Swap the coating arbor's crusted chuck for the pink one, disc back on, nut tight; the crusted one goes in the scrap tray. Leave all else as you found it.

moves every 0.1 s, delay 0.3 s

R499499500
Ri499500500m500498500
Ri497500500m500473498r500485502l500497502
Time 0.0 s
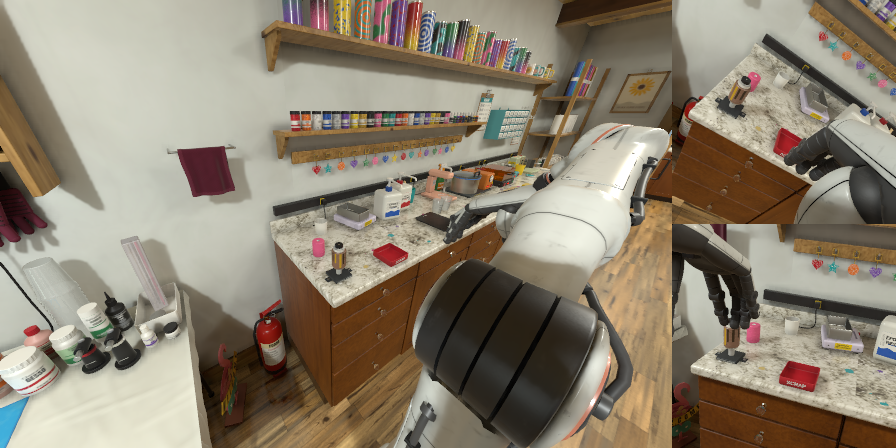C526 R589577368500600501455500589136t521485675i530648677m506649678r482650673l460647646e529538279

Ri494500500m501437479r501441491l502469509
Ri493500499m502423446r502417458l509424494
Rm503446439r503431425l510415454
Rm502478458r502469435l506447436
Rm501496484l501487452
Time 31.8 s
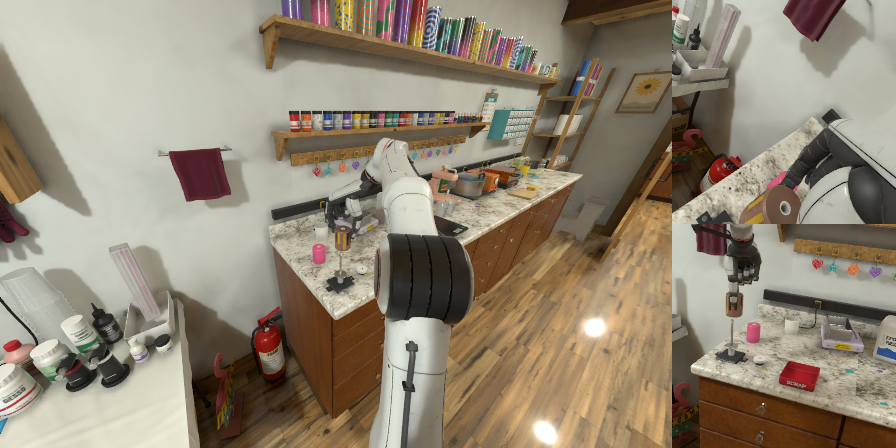C526 R507588420500600500418500558030t521531676i522602678m509564589r486560580l469560572e525544305

R540522521501514500500
R541523521501514499500
R540523520501514499500
R540524521501515499500
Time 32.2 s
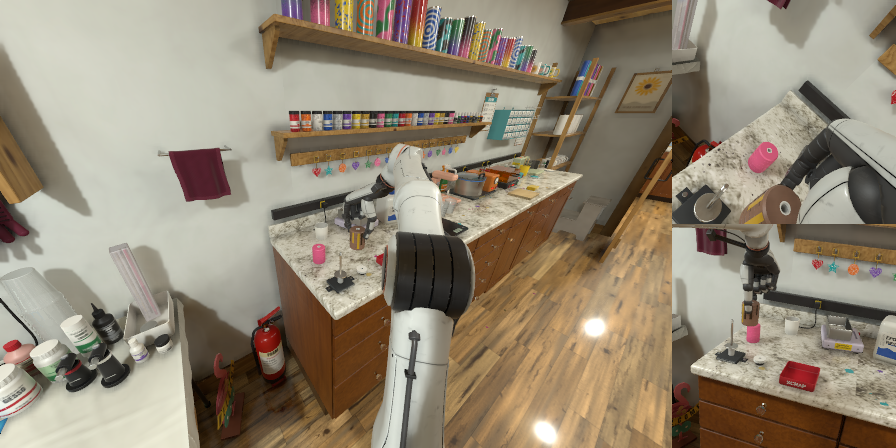C526 R523595428499600499431500572030t521531676i522602678m509564589r486560580l469560572e529546309

R540523521501514499500
R540523521501514499500
R539523520501514499500
R534520517501512499500
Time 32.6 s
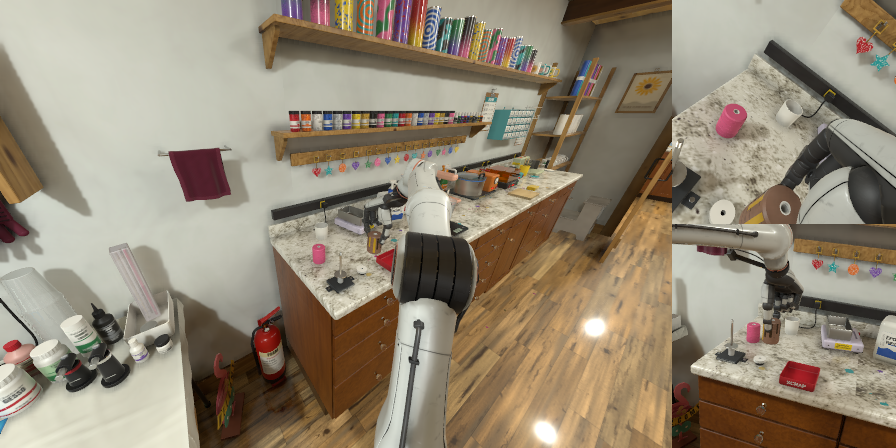C526 R539605437499600499446500584030t521531676i522602678m509564589r486560580l469560572e532549314

R528516514502510499500
R520510510502508499500
R512506506501505498500
R505502503
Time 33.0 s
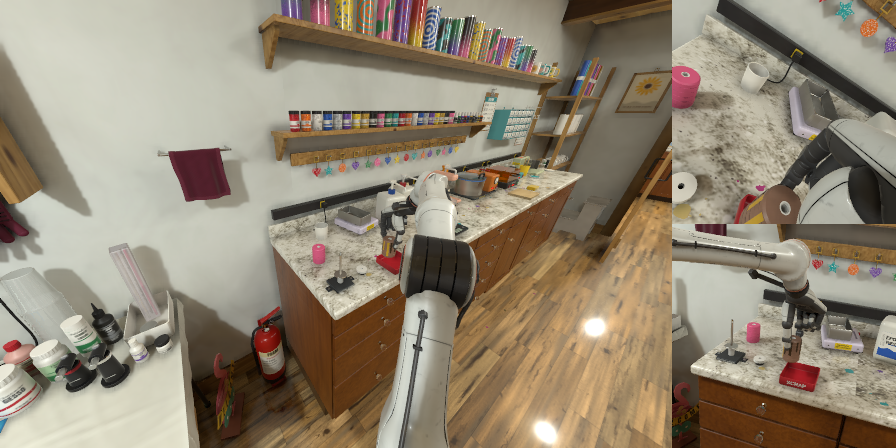C526 R557616446499600499465501594030t521531676i522602678m509564589r486560580l469560572e539556321

hold
R499498499501500500500
hold
hold
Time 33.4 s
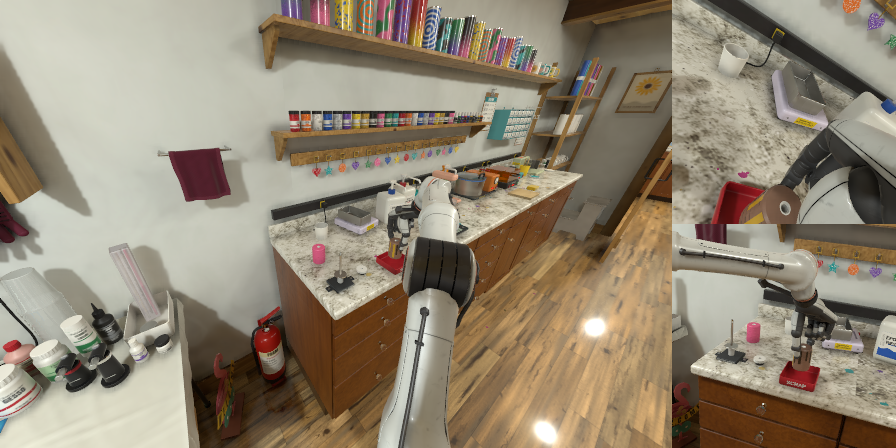C526 R562619449500600499471501596030t521531676i522602678m509564589r486560580l469560572e540557323

R500498498
hold
hold
R499498498
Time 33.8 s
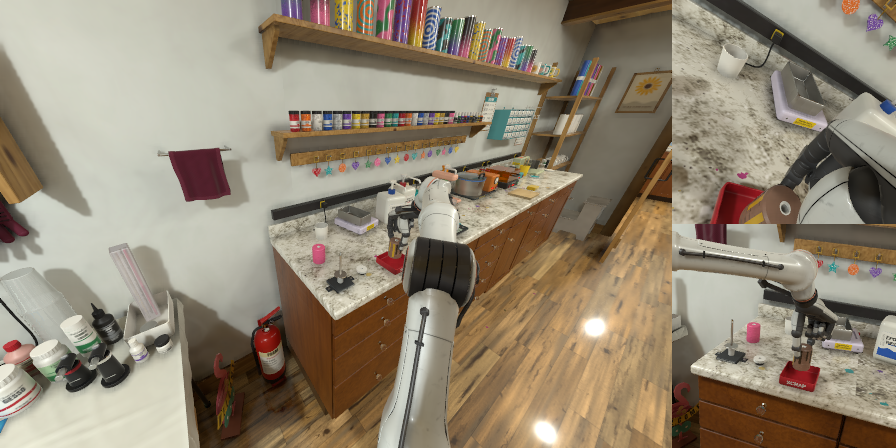C526 R562619449500600500471500596030t521531676i522602678m509564589r486560580l469560572e540557323

hold
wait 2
R500507498
R499516498
R499520499
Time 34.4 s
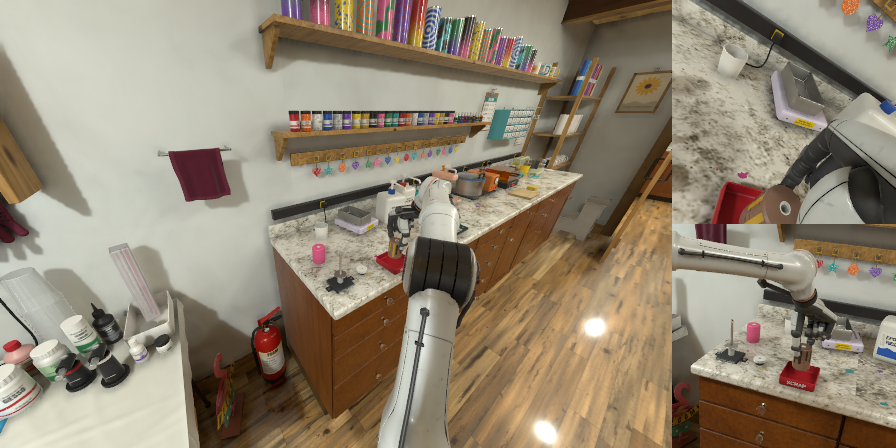C526 R562619449500600500471500596030t521531676i522602678m509564589r486560580l469560572e540557322

R499518499
R500513498
R500507498
R499502499
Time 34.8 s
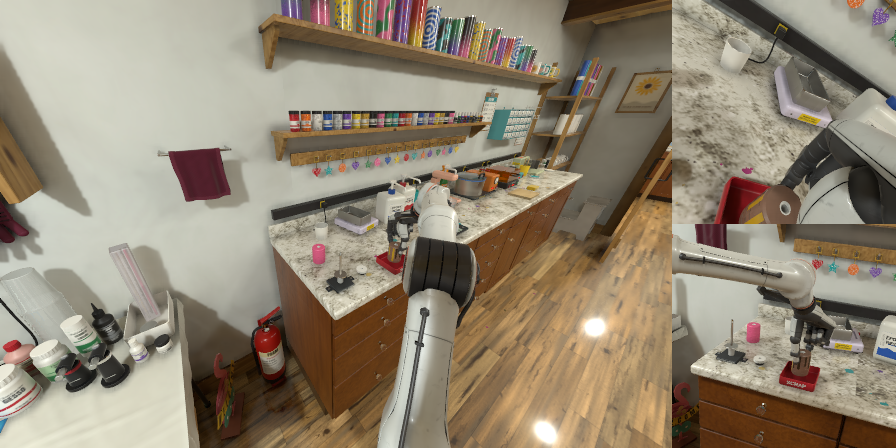C526 R562625449500600500471500596030t521531676i522602678m509564589r486560580l469560572e540557323

hold
hold
hold
hold
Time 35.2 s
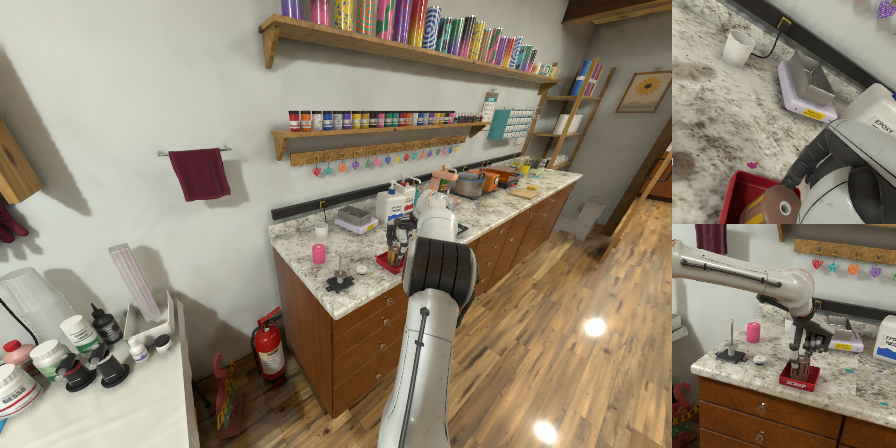C526 R562629449500600500471500596030t521531676i522602678m509564589r486560580l469560572e540557323

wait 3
R499500499t501507499i501492499
Rt500499500i500499500
Ri500501500
R500499499t500499500i500502500
Rt500499500i500502500
R500497499t500498500i500503500
R500490498t500492500i500508500m500498506r500500504l501498504
R500481498t500490500i500509500m500497510r500498505l500498504
R499474499m500498511r500496506l501497508
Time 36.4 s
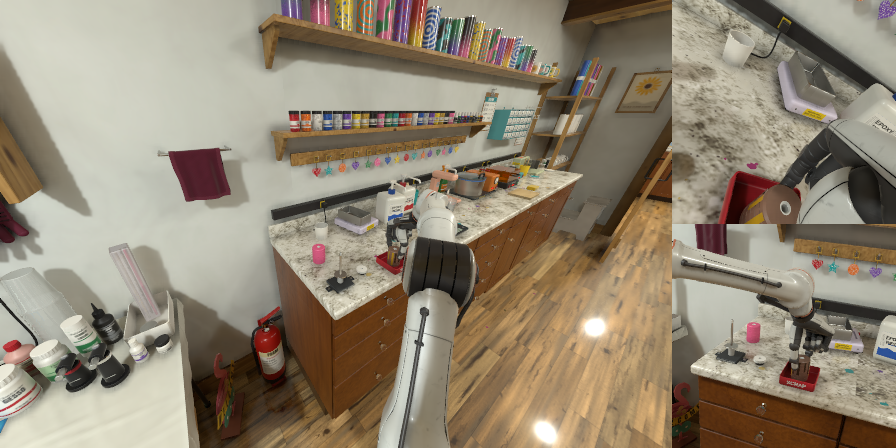C526 R562629449500600500471500596034t521529676i521604678m509564589r486560580l469560572e540557323

R498472499m499500508r500498507l500499505
R490478499500499500500m499500506r500499506l500500504
R480486500500497500500r500501505l500500502
R468493502500495500500m500500502r500500503l501500502
